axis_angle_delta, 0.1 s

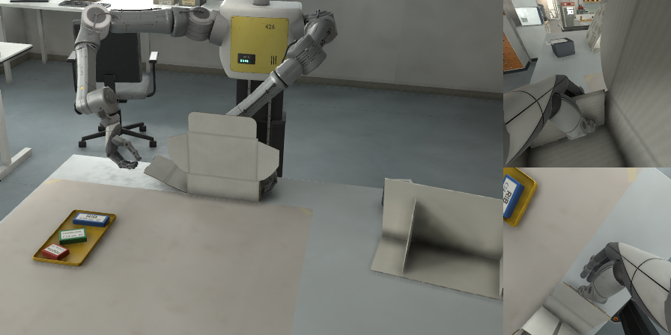R 566 -386 75, 18 85 -50, 7 -52 -85, 16, tips 16 35 134, 25 67 136, 7 67 135, -11 67 132. L 624 42 31, 51 -8 -85, -12 -99 2, 22, tips 16 -32 133, 25 -70 135, 7 -70 135, -11 -70 131. Base. Camera 2405 125 975, -90 -5 -44, -8 100 3

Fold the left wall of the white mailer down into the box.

right position: 0.1 0.0 -3.7; rotation: 0.86 0.49 0.17 5.5; gripper: 1.6; thumb: 0.0 0.0 0.0; index: 0.0 0.1 0.0; middle: 0.0 0.1 0.0
left position: 0.2 0.0 -0.4; rotation: 0.91 0.36 0.19 0.2; gripper: 0.6; thumb: -0.4 -0.8 -0.2; index: 0.0 0.5 -0.1; middle: 0.0 0.3 -0.1; ring: 0.0 0.0 0.0
base: 0.0 0.0 0.0
